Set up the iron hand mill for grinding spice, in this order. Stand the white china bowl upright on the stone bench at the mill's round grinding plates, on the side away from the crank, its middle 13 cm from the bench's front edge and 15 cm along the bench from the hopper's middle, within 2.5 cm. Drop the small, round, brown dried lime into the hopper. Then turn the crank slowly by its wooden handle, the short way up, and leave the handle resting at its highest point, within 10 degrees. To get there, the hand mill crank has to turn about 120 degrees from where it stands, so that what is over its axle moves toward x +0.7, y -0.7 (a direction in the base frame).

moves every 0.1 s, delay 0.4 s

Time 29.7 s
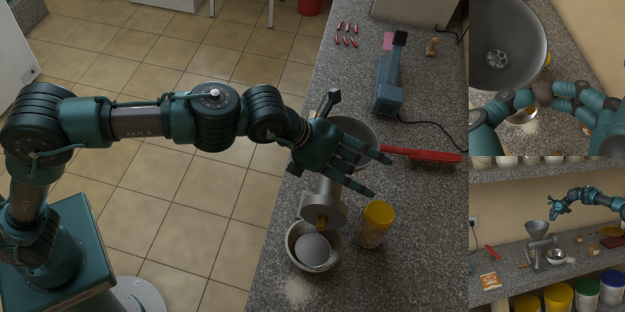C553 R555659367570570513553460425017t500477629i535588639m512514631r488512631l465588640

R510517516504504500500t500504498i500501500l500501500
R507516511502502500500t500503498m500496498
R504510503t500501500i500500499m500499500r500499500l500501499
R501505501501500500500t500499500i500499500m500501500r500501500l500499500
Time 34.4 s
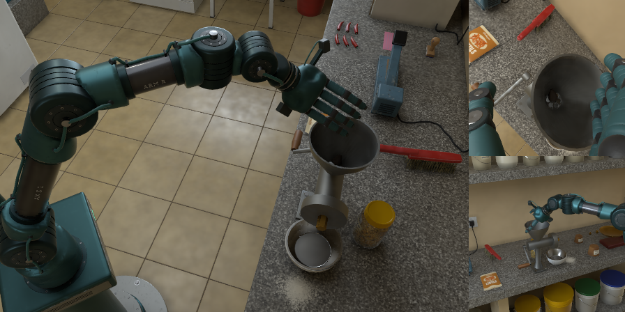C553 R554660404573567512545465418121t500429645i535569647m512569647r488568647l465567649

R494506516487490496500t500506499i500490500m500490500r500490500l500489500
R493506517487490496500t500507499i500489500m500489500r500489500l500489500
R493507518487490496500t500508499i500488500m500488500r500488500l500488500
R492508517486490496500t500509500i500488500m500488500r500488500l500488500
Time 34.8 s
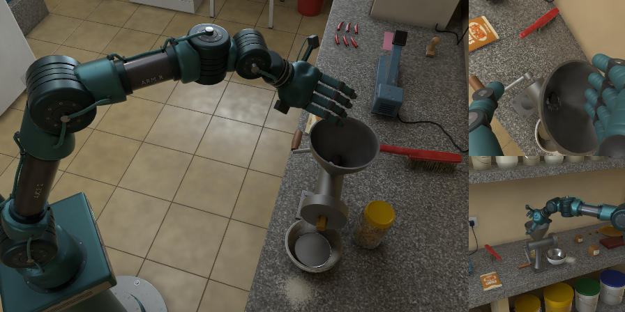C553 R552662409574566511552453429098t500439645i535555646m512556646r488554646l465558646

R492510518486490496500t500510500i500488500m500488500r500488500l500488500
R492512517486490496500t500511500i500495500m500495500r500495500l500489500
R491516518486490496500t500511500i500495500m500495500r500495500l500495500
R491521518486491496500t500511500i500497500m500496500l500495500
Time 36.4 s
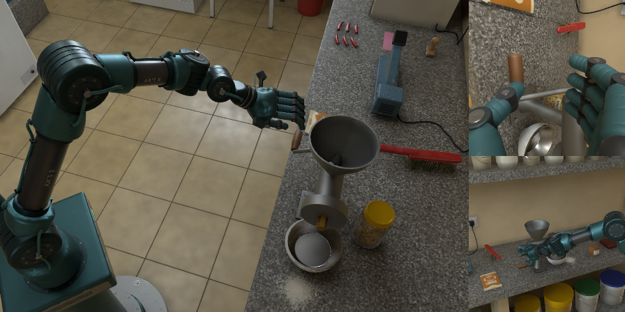C553 R539704431582558502557420482050t500464645i535532647m512532647r488532647l465531647

R514515501
R514511500
R514510500
R512509500
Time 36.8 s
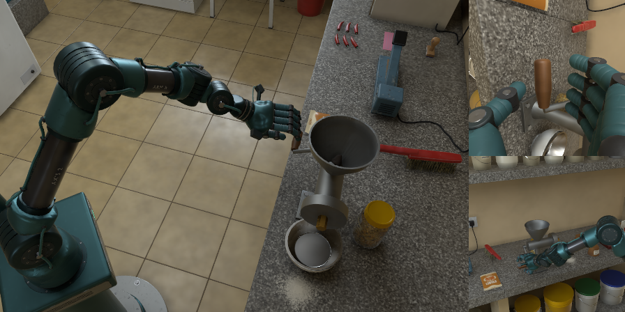C553 R540717433582557501556419482049t500465645i535532647m512532647r488532647l465532647

R511507500
R507505500
hold
R501500500
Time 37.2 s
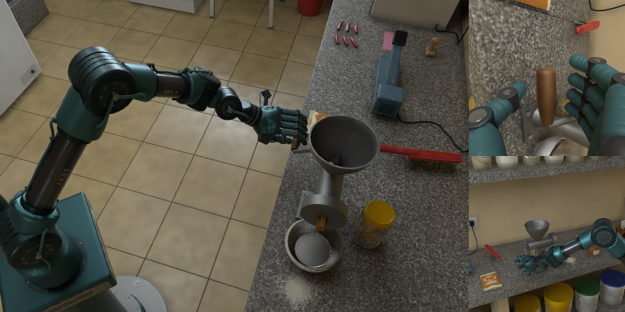C553 R545722433582557501556419482049t500465645i535532647m512532647r488532647l465532647

Rt500502500i500498500m500498500r500498500l500498500
Rt500506500i500495500m500495500r500495500l500495500
hold
Rt500506500i500495500m500495500r500495500l500495500
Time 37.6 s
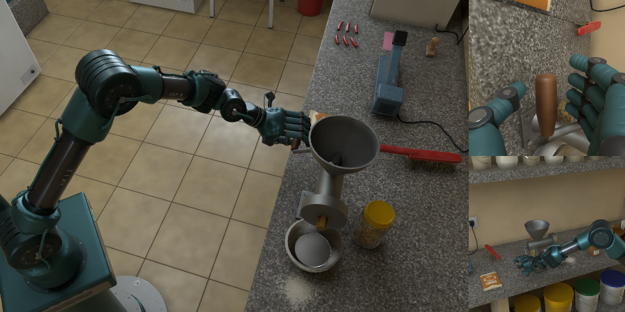C553 R547724433582557501556419482049t500465645i535532647m512532647r488532647l465532647

Rt500506500i500495500m500495500r500495500l500495500
Rt500506500i500495500m500495500r500495500l500495500
Rt500506500i500495500m500495500r500495500l500495500
Rt500506500i500495500m500495500r500495500l500495500
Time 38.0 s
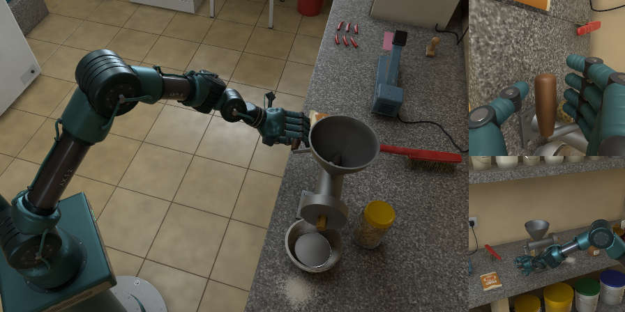C553 R548723433582557501556419482041t500469645i535528647m512529647r488528647l465528647

Rt500506500i500495500m500495500r500495500l500495500
Rt500506500i500495500m500495500r500495500l500495500
Rt500506500i500495500m500495500r500495500l500495500
Rt500506500i500495500m500495500r500495500l500495500
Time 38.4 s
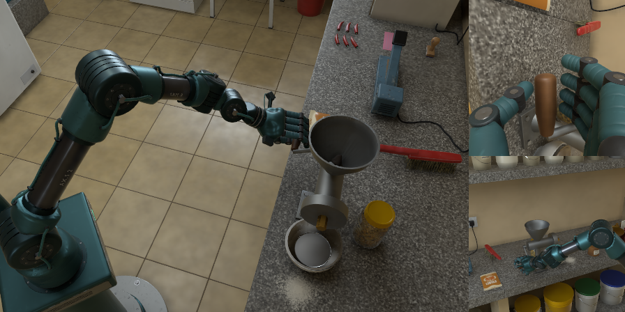C553 R548723433582557501556419482030t500475645i535523646m512523647r488523647l465523647

Rt500503500i500495500m500495500r500495500l500495500
Rt500500499i500495500m500495500r500495500l500495500
Ri500495500m500495500r500495500l500495500
Ri500495500m500500499r500495500l500495500
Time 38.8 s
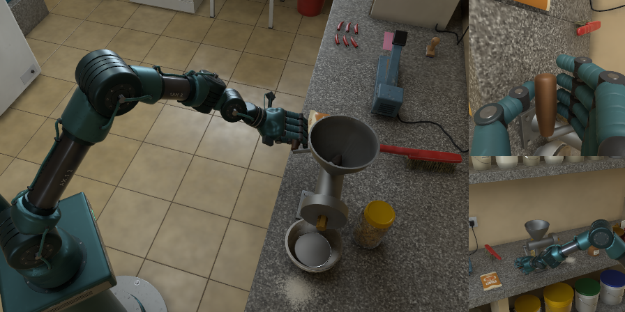C553 R548723433582557501556419482019t500480645i535518647m512518647r488517647l465517647

Ri500495500r500495500l500495500
Ri500495500m500501499r500495500l500495500
Ri500495500r500499500l500495500
Ri500500499r500499499l500499500
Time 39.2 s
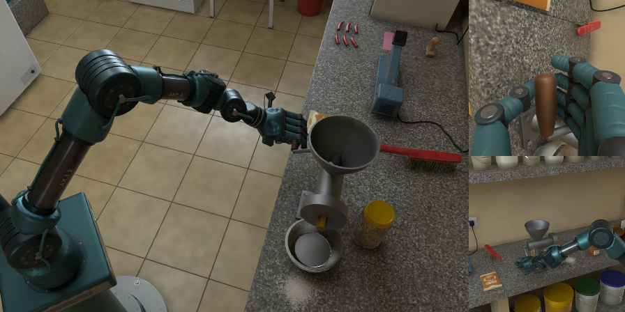C553 R548723433582557501556419482015t500480645i535512647m512514647r488512647l465512647

Rt500505498i500500499m500499499r500498498l500500499
Rl500500499
Rt500504499m500499500r500497499l500500499
Rm500498500
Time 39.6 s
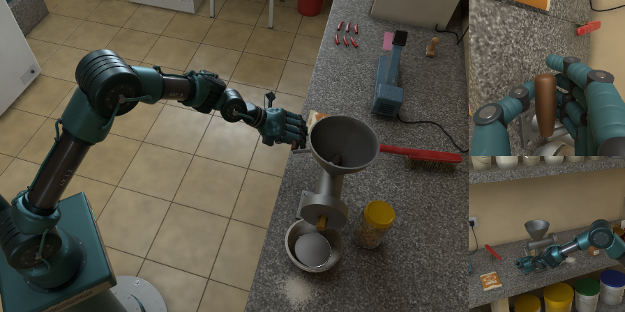C553 R548723433582557501556419482014t500480644i535507647m512515646r488509647l465506647

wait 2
Rt500504499
R499499500r500497499
R498497501
R496493501
R495490502t500505498i500499500m500498499r500496498l500499500
R494487502501500501500m500497499
R494485502
R494482502r500496499
R494481502500500501500
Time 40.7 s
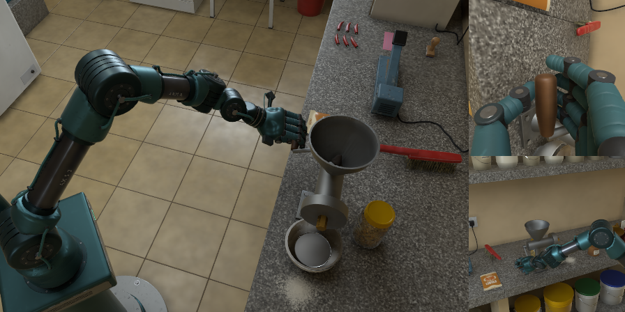C553 R547723433582557501556419482013t500481644i535507646m512515647r488509647l465506646

R495480501500500502500t500504499
R496481501m500497499
R497480501500500501500
R498479501501500501500
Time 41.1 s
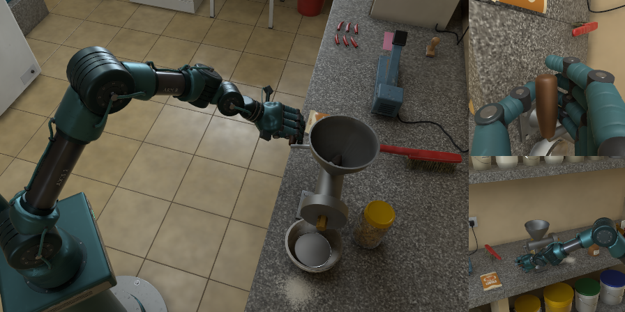C553 R545717434582558501557420482011t500482643i535506646m512515646r488509647l465505646

R499479500
R500480499500500502500
R501480499m500496499r500496498
R502479499501500501500
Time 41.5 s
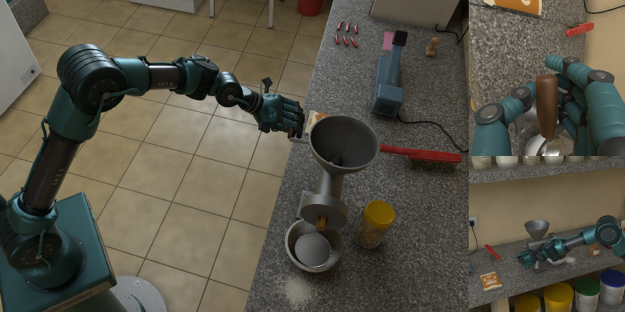C553 R544710434580559501559421482010t500483643i535506646m512515646r488508647l465505646

R503479499501500501500i500499500
R504480499
R505480499500500501500
R506480498501500501500
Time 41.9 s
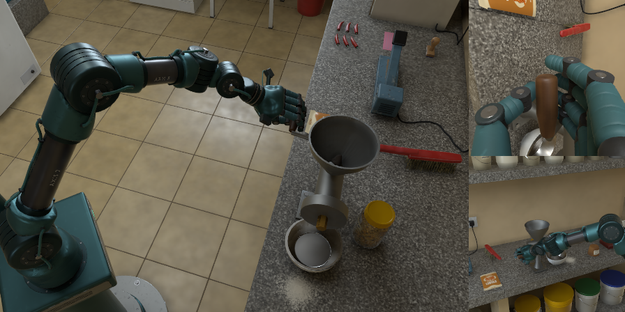C553 R544703434579561502560423481011t500483644i535506646m512515647r488508647l465505646

R508480497501500501500
R509481497500500501500
R509482497500500501500
R509482497500500501500
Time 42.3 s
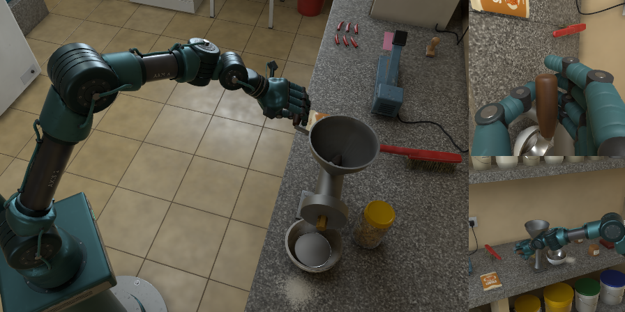C553 R546695433578563502562424480011t500482644i535506646m512514647r488508647l465505646

R511482496501500501500
R512483496501500501500
R513484496501500501500
R513486496500500501500
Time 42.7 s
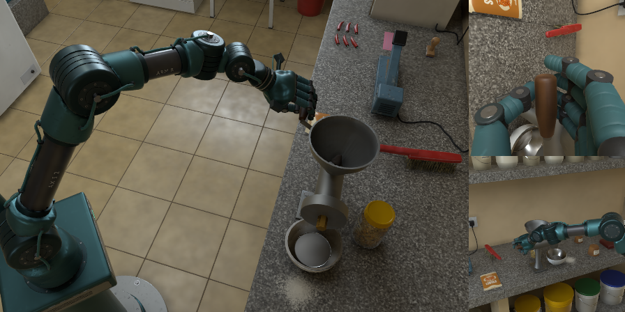C553 R550688432577564503563425480011t500482644i535505646m512514647r488508647l465505646

R514486495500499501500
R514488495500500501500
R515488495501500501500
R516490495501500501500
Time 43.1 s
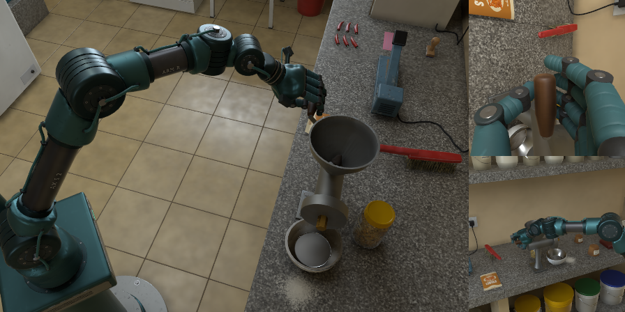C553 R554683431576565503564426479012t500481644i535505646m512514647r488508647l465505646

R517490494501500501500m500498499r500498499
R517492494500500501500
R517493494500500501500
R517494494500500501500
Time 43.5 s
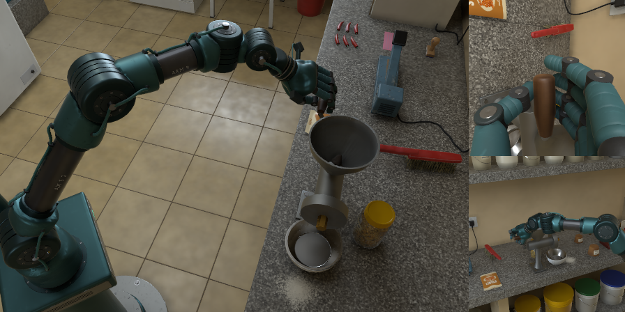C553 R561678429574567504566428479012t500480644i535505646m512513646r488508647l465505646

R516495495501500501500t500507498m500499499
R515497495501500501500
R513498495r500499500
R511498496
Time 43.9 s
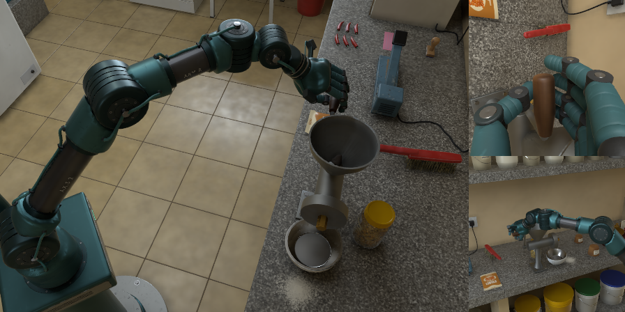C553 R567676427573568504567429479012t500480644i535505646m512513646r488507647l465505646

R508499497
R505499498
R502499499500500500500t500507498
hold
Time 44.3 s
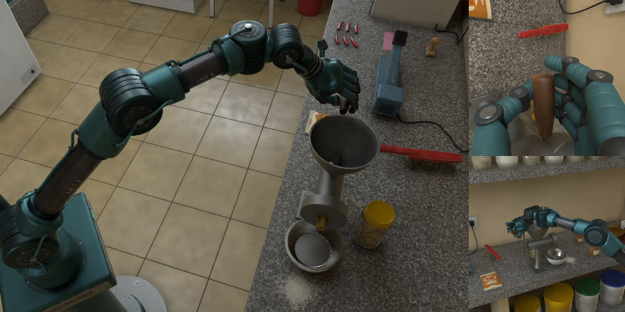C553 R572675425572569505568430478012t500480644i535505646m512513646r488507646l465505646

hold
R500500500t500505499
Rt500502500m500499500
Rt500499500m500501500r500501500
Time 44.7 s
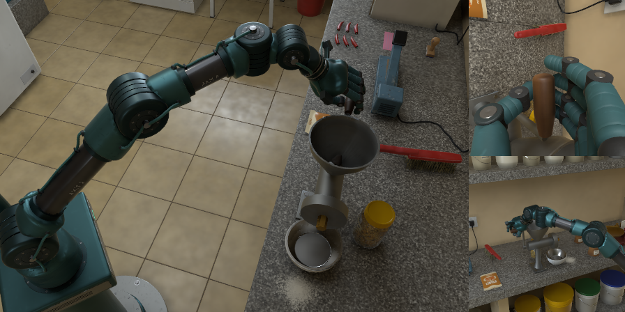C553 R575675424572569505568430478012t500480644i535505646m512513646r488507647l465505646

R500500500500500501500i500501500l500501500
Rt500499500i500502500m500502500r500502500l500502500
Rt500499500r500502500
Rt500497499i500504500m500504500r500504500l500504500
Rt500493499i500509500m500507500r500508500l500509500
Rt500490500i500516501m500510501r500513500l500516501
Rt500489500i500518501m500512501r500516500l500518501
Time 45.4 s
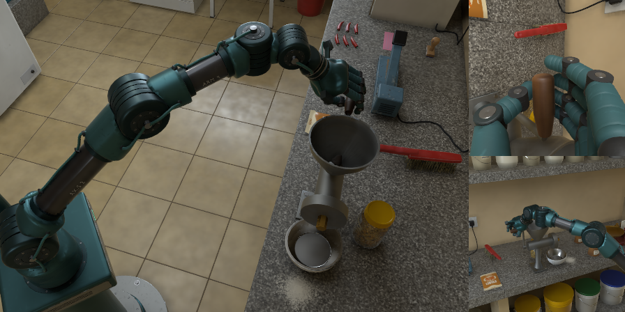C553 R575675424572569505569430478014t500478645i535506646m512514646r488508647l465506646

Rt500492500i500514501r500513500l500514501
Rt500496500m500505500
Rt500499500
Rt500501500
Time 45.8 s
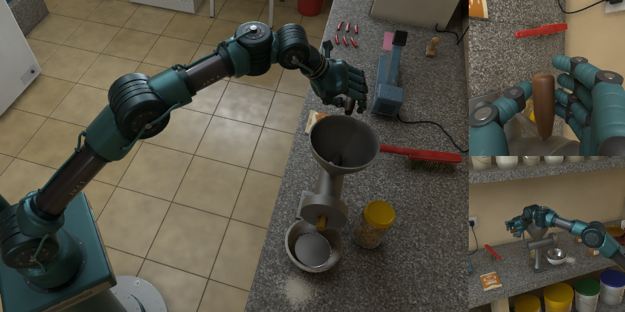C553 R575675424572569505569431478029t500473644i535517646m512522646r488518647l465517646

R499499500t500500499i500503500m500502500r500502500l500503500
R495495500t500497500i500506500m500505500r500506500l500506500
R489490500t500493500i500509500m500509500r500509500l500509500
R483484500t500489500i500511500m500511500r500511500l500511500
R477481500i500509500m500509500r500509500l500509500
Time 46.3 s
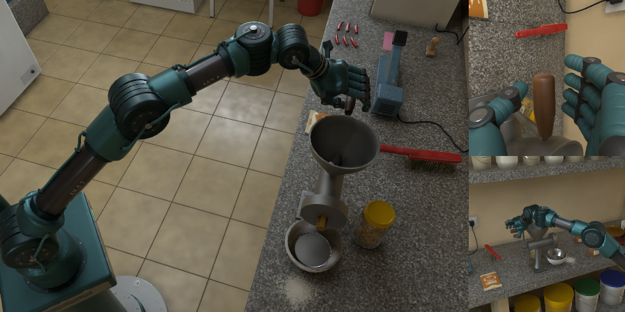C553 R575675424572570505569431478042t500468645i535527647m512528647r488528647l465527647

R471477501
R467475501
R466475502
R467477502
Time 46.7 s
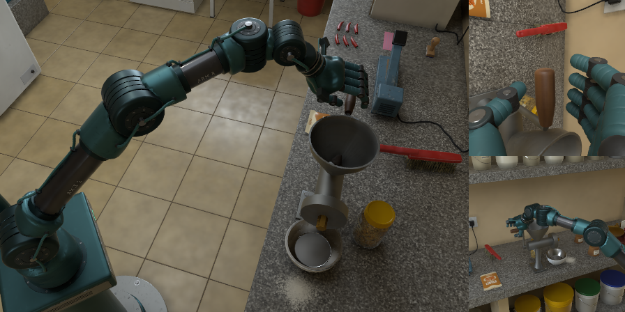C553 R571671424572569505569431478053t500464645i535535647m512535647r488535647l465535647

R469480504
R473482502
R478486502
R483489502
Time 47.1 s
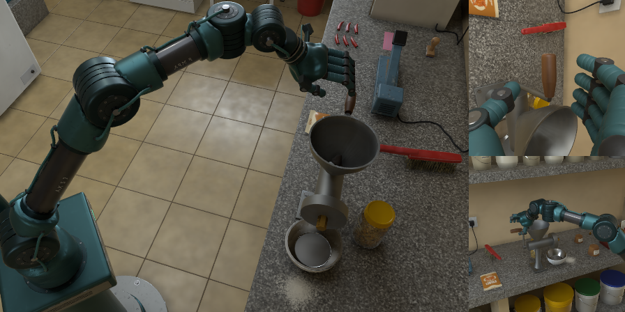C553 R559662425572569505568430478065t500458644i535540647m512541647r488541647l465540647

R490494502
hold
hold
hold
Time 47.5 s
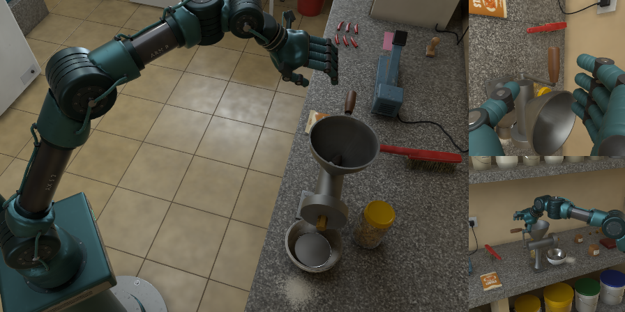C553 R548655426572569505568430478065t500457644i535541647m512541647r488541647l465540647

hold
hold
hold
hold
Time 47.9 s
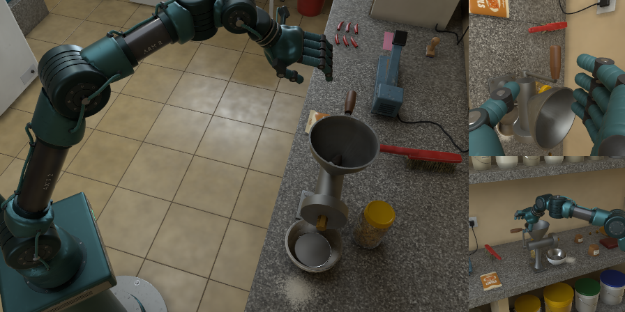C553 R545653426572569505569431478065t500457644i535541647m512541647r488541647l465540647

hold
hold
hold
hold
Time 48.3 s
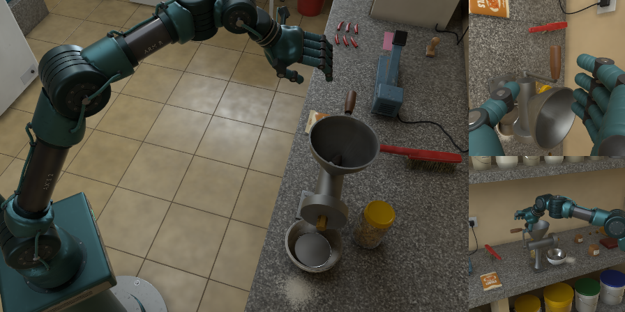C553 R545653426572570505569431478065t500457644i535541647m512541647r488541647l465540647

hold
hold
hold
hold
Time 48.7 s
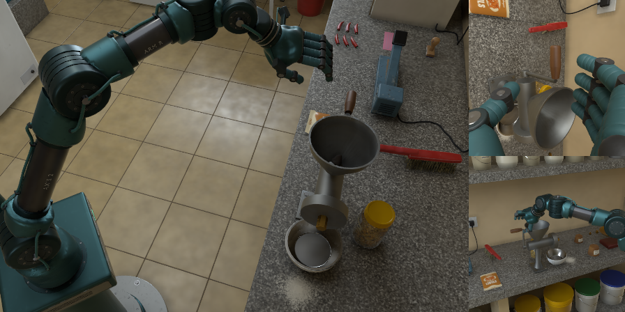C553 R545653426572570505569431478065t500457644i535541647m512541647r488541647l465540647

done
